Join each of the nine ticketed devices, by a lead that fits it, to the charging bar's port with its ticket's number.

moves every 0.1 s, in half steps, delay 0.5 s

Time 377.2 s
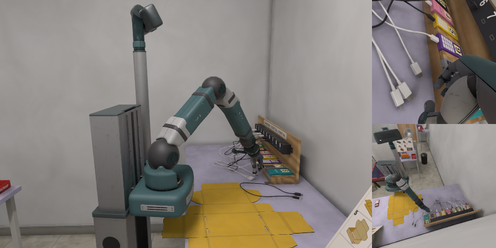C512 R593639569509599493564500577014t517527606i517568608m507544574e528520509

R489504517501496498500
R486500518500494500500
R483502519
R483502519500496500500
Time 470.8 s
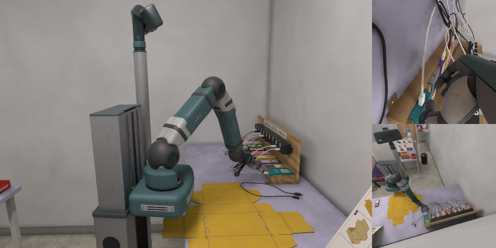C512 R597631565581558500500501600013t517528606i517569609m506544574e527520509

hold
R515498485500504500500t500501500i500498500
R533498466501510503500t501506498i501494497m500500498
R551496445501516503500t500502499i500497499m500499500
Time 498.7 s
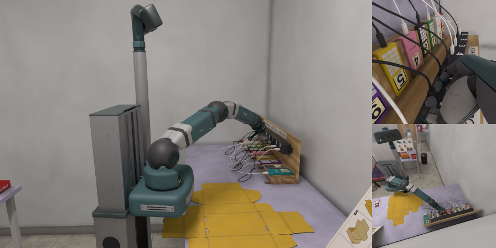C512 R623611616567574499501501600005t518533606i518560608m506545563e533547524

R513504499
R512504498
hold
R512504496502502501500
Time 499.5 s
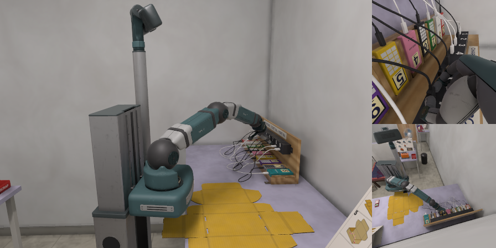C512 R624611616567574499501501600005t519533606i519560608m506545563e533548525

Rt500499500i500501500
R500500500501498498500t500496501i500503500
R494502500502492486500t500494501i500505500
R487502501504484469500t500496501
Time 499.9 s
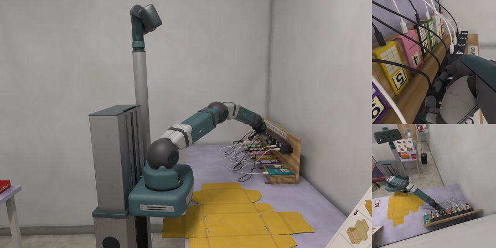C512 R624611616567574499501500600005t519533606i519560608m506545563e533548525

R478504500505480457500t500499499m500500502
R474506500506478448500t499500499m500499506
R476506501504482452500
R483504499504488463500i499500500m500500506
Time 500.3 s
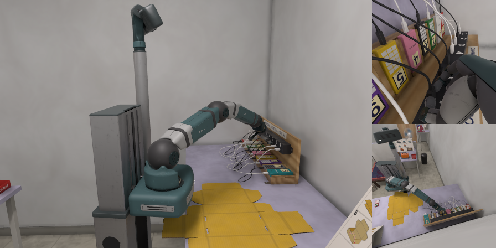C512 R624611616569573500500500600008t519531607i518562608m506545563e533547524

R494500498502494479500t499500500m500500506
R499500497501498492500
hold
R500500500
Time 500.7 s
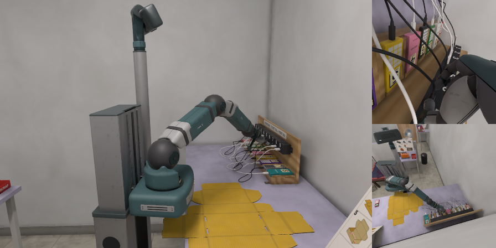C512 R620611617588546513485500599012t519528606i518566608m506544567e530540523

Rt500505501i501495500m500500501
hold
Rt500504500i501494500
Rt500502500i500495500
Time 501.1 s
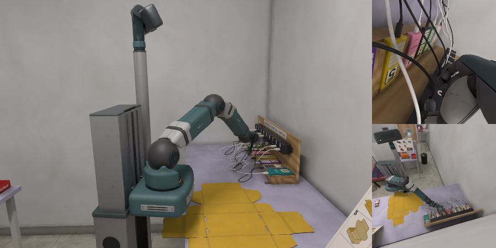C512 R618611617592534517481501598012t518528606i517566608m506544573e529539524

Ri500495500
Rt500502500i501494500
Rt500503500i501494500
Rt500504499i501494499
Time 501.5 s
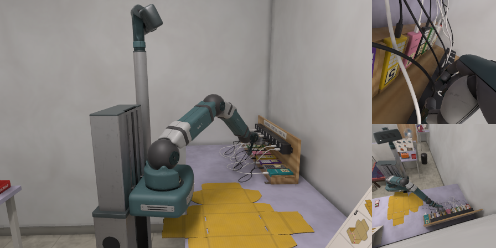C512 R618611617592534517481501598006t518532607i518561608m506544574e529539524

Ri501495499
Rt500504499i501495498
Rt500504500
Rt500501499i500499499
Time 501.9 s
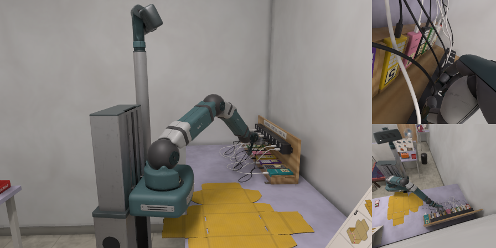C512 R618611617592534517481501598000t518534607i519555608m506544574e529539524

Rt500505497i500494496m500500499
Rt501510494i502490493m500500497
Rt502513492i503488491
R509500499m500500497
R518500499500502500500m500500497
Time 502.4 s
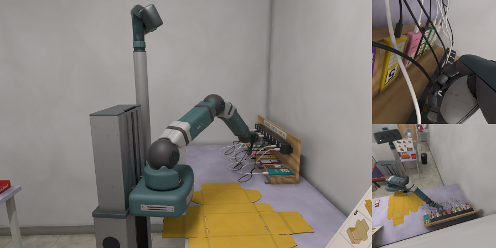C512 R618611617592534517481501598000t518536607i520551608m506544574e529539524

R522500498t501512494i502489493m500500497
R529500499500502500500m500500497
R532502500500504500500m500500497
R532502500m500500497
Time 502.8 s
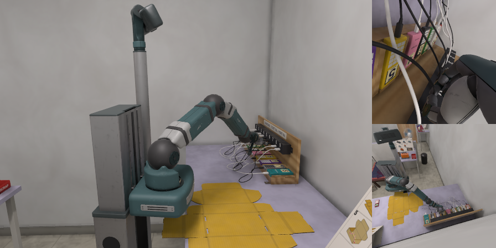C512 R619611617592534517481501598000t518537606i519550608m507544572e529540524

R530502500m500500497
R530500501m500500497
hold
R527502503m500501498
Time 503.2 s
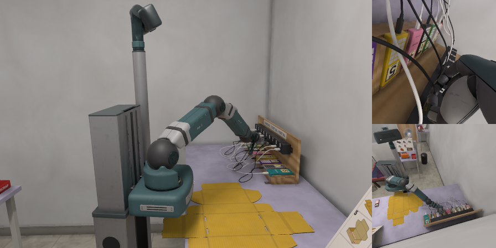C512 R621610616593534516482501598000t518538604i520549606m507544568e530541524

Rt500509498i501489497
R523502503t499503501i500495501m500500502
R518500503t498494504i498507504m500499507
R514500504500500500500t498489503i498515504m500499507
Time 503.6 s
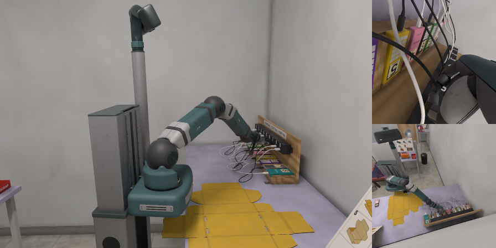C512 R621610616593534516483501599000t519540602i520550604m507544565e531542524

R509500504t498485505i498516504
R503498508t497483506i497515505m500500502
R497496507499498502500t498489504i497512506m500500505
R489482506499500508500t499491503i497511506
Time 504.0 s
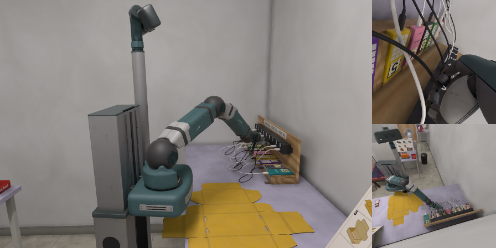C512 R622610615593534515483501599000t520541602i520551603m507545563e531541524

R481466503499502519500t500493502i499505504
R470456505498506536500t500498501i500497500
R467460506494512552500t501503499i501494498
R472468504495514550500
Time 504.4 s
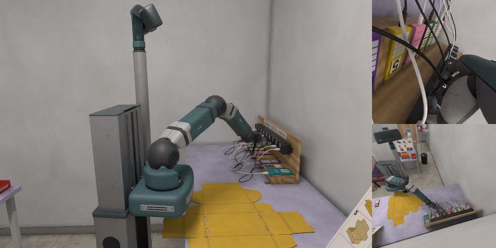C512 R623610615593534515483501599008t518531605i519564604m507544570e531541523

R480476502496514537500
R488488502498508521500
R496496498t500501500
hold
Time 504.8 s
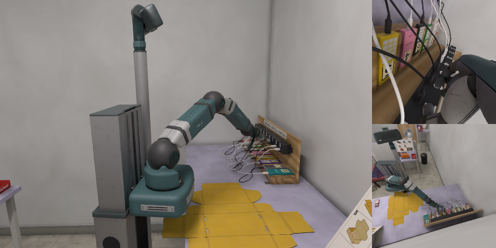C512 R619605616587547513485500599021t517522608i516572610m507543575e528535522

hold
R485488489t499493500i499507500
R468476478500498500500t498485507i498517510
R453464461t498482515i498521518
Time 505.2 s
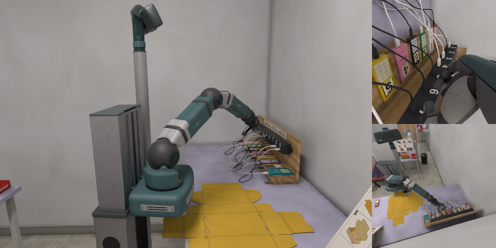C512 R613601616572569504494500600015t517525607i517568608m507544575e526532521

R452462443t499484516
R474472420499506502500t500490510
R500486400498512504500t501496503
R515498394500516506500t500498501
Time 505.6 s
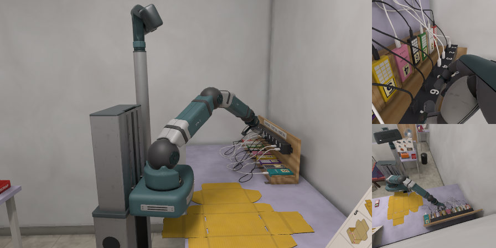C512 R612600615571570504494500600016t517525607i517569608m507544575e525530521

R523504392500516506500t501499500
R521504390498518504500t499499500
R518504388498518504500
R514504387500518504500
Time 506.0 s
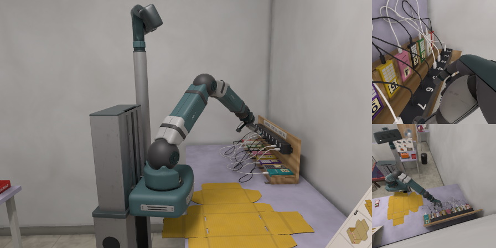C512 R603593604572570504495500600047t516505623i515591625m507544575e519516512

R510504387500518504500
R505504388500518504500
R501504388500518504500
R497504391500518504500
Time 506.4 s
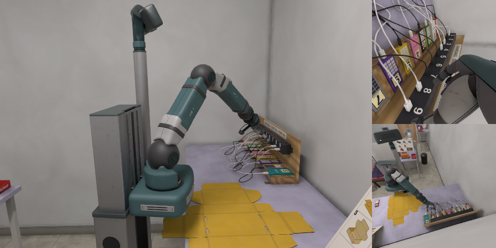C512 R606593581569572496506500600049t516503624i515590626m507544575e516507501

R494504398500518504500
R493504417498514504500
R496502442499510502500
R500500470
